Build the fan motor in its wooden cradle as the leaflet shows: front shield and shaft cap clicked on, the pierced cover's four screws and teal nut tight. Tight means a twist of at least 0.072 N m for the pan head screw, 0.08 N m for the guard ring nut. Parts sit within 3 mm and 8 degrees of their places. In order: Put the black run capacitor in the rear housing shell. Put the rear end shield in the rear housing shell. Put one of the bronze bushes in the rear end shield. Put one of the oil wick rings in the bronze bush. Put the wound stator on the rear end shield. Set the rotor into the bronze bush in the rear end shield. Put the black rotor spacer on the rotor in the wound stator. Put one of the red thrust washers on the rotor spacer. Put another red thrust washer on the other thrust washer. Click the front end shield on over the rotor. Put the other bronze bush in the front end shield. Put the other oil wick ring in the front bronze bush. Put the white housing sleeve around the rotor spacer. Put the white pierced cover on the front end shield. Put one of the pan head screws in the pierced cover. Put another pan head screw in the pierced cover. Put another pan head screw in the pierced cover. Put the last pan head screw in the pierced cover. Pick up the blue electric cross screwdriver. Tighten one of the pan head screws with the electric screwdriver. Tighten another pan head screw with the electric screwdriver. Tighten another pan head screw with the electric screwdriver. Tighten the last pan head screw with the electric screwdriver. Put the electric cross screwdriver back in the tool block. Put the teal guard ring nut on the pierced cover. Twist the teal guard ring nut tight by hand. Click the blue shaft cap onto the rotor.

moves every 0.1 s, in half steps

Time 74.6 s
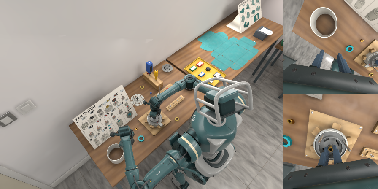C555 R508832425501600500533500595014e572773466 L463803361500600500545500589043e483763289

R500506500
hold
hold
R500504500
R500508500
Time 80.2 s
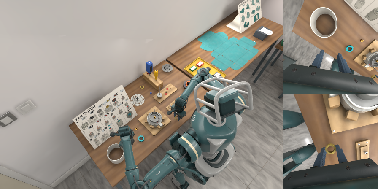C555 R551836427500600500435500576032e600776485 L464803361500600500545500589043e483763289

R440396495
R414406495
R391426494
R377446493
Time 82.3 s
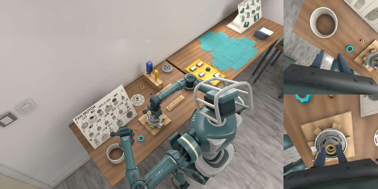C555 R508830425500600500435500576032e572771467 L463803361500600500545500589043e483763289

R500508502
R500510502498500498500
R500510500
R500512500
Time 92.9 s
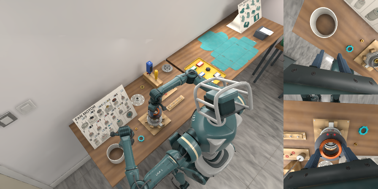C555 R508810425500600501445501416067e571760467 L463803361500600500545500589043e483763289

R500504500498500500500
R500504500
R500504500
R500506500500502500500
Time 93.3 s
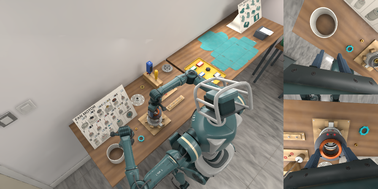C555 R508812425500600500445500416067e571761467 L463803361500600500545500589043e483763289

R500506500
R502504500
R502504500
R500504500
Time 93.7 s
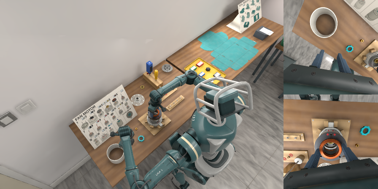C555 R508815425500600500445500417067e571762467 L463803361500600500545500589043e483763289

R500504500
R500504500
hold
hold
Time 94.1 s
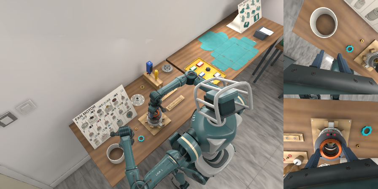C555 R508816425500600500445500417067e571764467 L463803361500600500545500589043e483763289

hold
hold
R500514500
R500532500
R502542500
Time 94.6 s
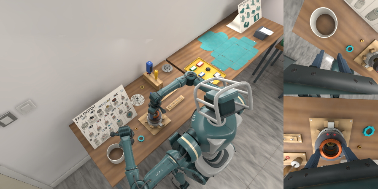C555 R508821425500600500445500417067e571766467 L463803361500600500545500589043e483763289

R502534500
R502522500
R500510500
hold
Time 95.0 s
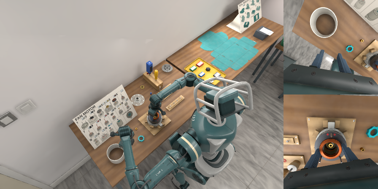C555 R508826425500600500445500417067e571768467 L463803361500600500545500589043e483763289

hold
hold
R500494500500500500500
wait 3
R500500500500500500510
R500500500500500500507
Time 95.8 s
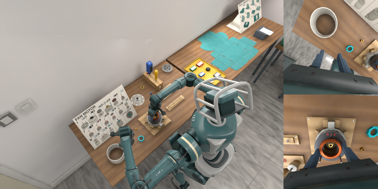C555 R508826425500600500445500417070e571768467 L463803361500600500545500589043e483763289

hold
hold
hold
hold
R500480500498500500500
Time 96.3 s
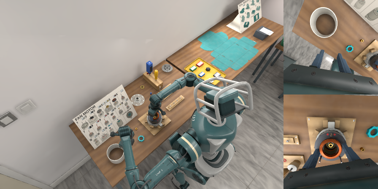C555 R508826425500600500445500417074e571768467 L463803361500600500545500589043e483763289

R502458502498500500460
R505430520500504500460
R510414541500506500460
R518414573500510500462
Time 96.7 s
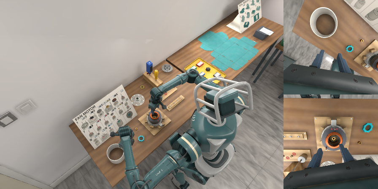C555 R509810431500600499442499418050e574762470 L463803360500600500545500589043e483763289

R524428599500514500500
R526440613500518500500
R529448619500518500500
R531454622500518500500
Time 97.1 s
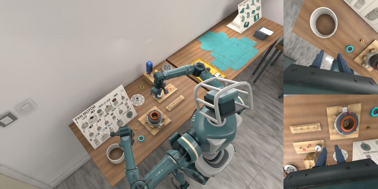C555 R515798455499600499432499426026e585755479 L463803361500600500545500589043e483763289

R531462622500518500500
R529476619502516500500
R524494607502512500500
R516516569502508498500
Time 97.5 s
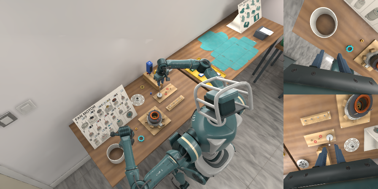C555 R521795479499600500425499434026e595753484 L464803361500600500545500589043e483763289

R508532530
R500526506
hold
hold
hold
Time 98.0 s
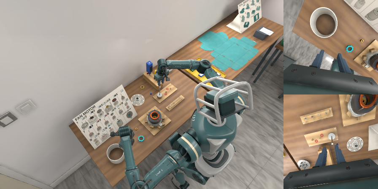C555 R521799481500600500425500434026e596755485 L463803361500600500545500589043e483763289

R500500500
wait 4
R496520494
R494540492
R494548492
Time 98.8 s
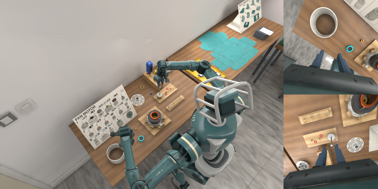C555 R521803480500600500425501434026e595757485 L463803361500600500545500589043e483763289

R498544498
R500542500
R500538500
R500526500
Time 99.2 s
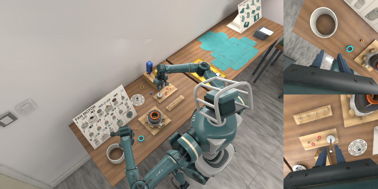C555 R520811479500600500425500434026e596762485 L463803361500600500545500589043e483763289

R500516500
hold
hold
R500498500500500500474
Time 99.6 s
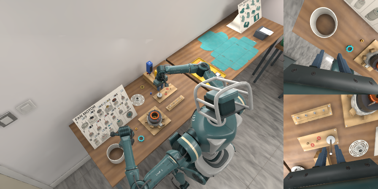C555 R520814479500600500425500434026e596763485 L463803361500600500545500589043e483763289

hold
R500500500
hold
hold
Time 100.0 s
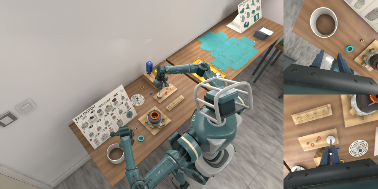C555 R520813479500600500425500434008e596763485 L463803361500600500545500589043e483763289

hold
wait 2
R500482500
R500460498
R498430492
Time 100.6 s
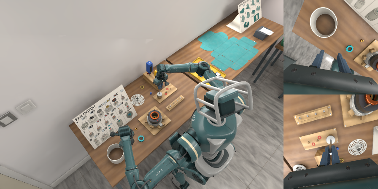C555 R520808479500600500425500434007e596761485 L463803361500600500545500589043e483763289

R495414478
R487416447
R481432415
R476448393
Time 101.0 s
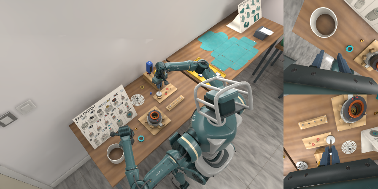C555 R517793466500600500425501434007e591753482 L463803361500600500545500589043e483763289

R474458387
R474466387e456458460
R475472385e457456456
R475482385
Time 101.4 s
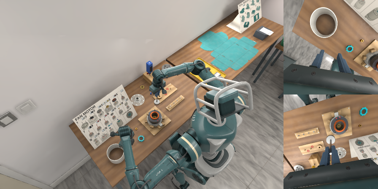C555 R512786445500600501424501434007e581745474 L463803361500600500545500589043e483763289

R474496387
R479522411
R487548443
R494554472
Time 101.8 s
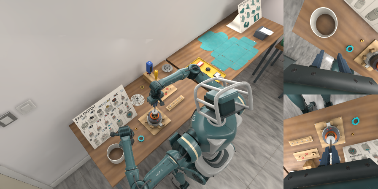C555 R508792425500600501425501434007e572746465 L463803361500600500545500589043e483763289

R498542492
R500522500
hold
hold
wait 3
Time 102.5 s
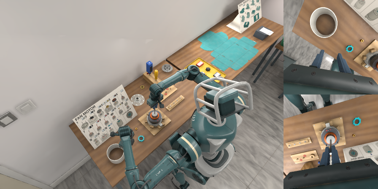C555 R508797425500600500425500434007e571749466 L463803361500600500545500589043e483763289

R500500500
hold
hold
hold
R500504502
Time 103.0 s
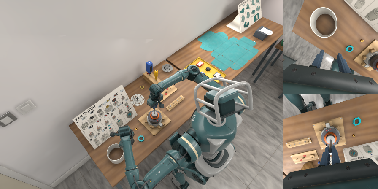C555 R508797425500600500425500434007e571749466 L463803361500600500545500589043e483763289

R500508502
R500510502
R500508500
R500508500
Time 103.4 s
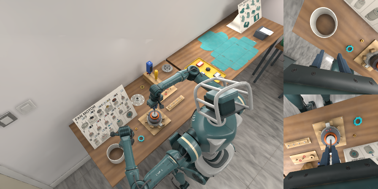C555 R508799425500600500425500434007e571750466 L463803361500600500545500589043e483763289

R500508500
R500508500
R500508500
R500510500
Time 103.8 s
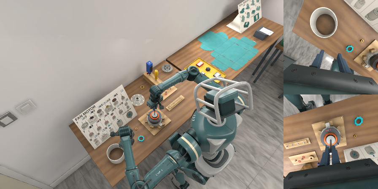C555 R508801425500600500425500434007e571751466 L463803361500600500545500589043e483763289

R502510500
R500510500
R500508500
R500508500
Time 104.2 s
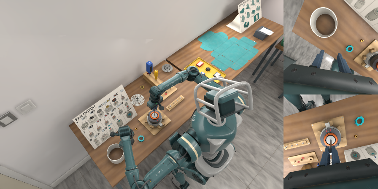C555 R508804425500600500425500434007e571752466 L463803361500600500545500589043e483763289

R500508500
R500508500
R500508500
R500510500
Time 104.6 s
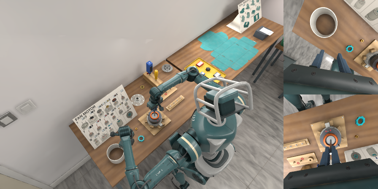C555 R508806425500600500425500434007e571754467 L463803361500600500545500589043e483763289

R500508500
hold
hold
R500498500
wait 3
R500500500500500500510
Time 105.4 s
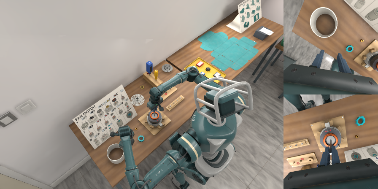C555 R508806425500600500425500434007e571754467 L463803361500600500545500589043e483763289

R500500500500500500507
hold
hold
hold
hold
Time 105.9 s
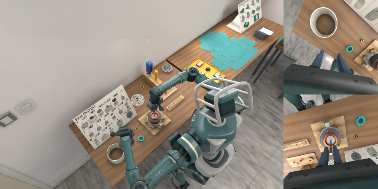C555 R508806425500600500425500434014e571754467 L463803361500600500545500589043e483763289

R500474500
R500446500
R500434500
R502444498
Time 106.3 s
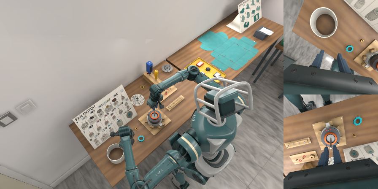C555 R508797425500600500425500434014e572749466 L464803361500600500545500589043e483763289

R500466498
R500488500
hold
hold
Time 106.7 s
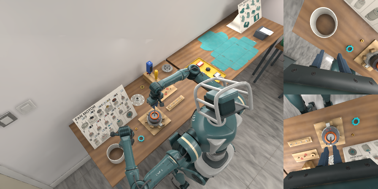C555 R508793425500600500425500434014e572747465 L463803361500600500545500589043e483763289

B501500501
B505499510
R500500500 B512499527
B521498545
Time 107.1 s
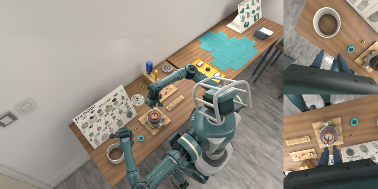C555 R504793424500600500428500431014e567747466 L462803357500600500540500591043e484763287

B527498558
B530497562
B528498558
B522498547
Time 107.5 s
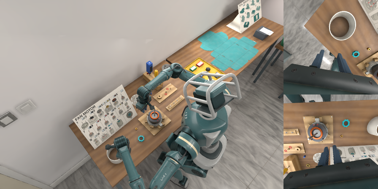C555 R488793417500600500441500419014e543747470 L458803344500600500524500597043e493763279

B514499530
B505499512
hold
hold
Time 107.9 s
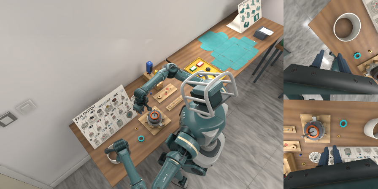C555 R485793415500600501444500417014e536747470 L458803341500600500521500598043e496763277

hold
hold
hold
R505480512500506498519
R512460529498514496500
